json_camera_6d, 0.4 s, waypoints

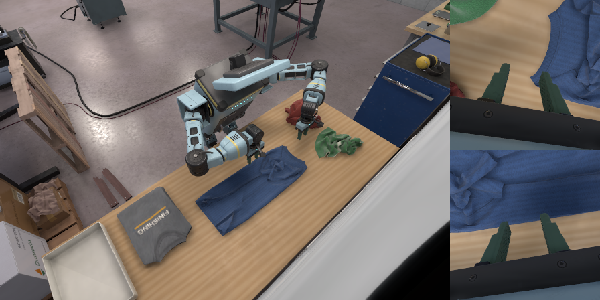R 154 52 1264, 6 64 77, -77 52 -37, 44. L 468 -88 1383, 8 65 75, -77 52 -36, 44. Base. Camera 1207, -3 -60 -80
{"right": {"position": [0.154, 0.052, 1.264], "rotation": [0.631, 0.571, -0.526, -0.774, 0.515, -0.369], "gripper": 0.044}, "left": {"position": [0.468, -0.088, 1.383], "rotation": [0.629, 0.552, -0.547, -0.773, 0.520, -0.363], "gripper": 0.044}, "base": [0.000, 0.000, 0.000]}

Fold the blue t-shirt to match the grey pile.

{"right": {"position": [0.259, -0.014, 1.349], "rotation": [0.619, 0.509, -0.599, -0.776, 0.516, -0.364], "gripper": 0.044}, "left": {"position": [0.482, -0.013, 1.359], "rotation": [0.629, 0.550, -0.549, -0.773, 0.519, -0.365], "gripper": 0.044}, "base": [0.000, 0.000, 0.000]}
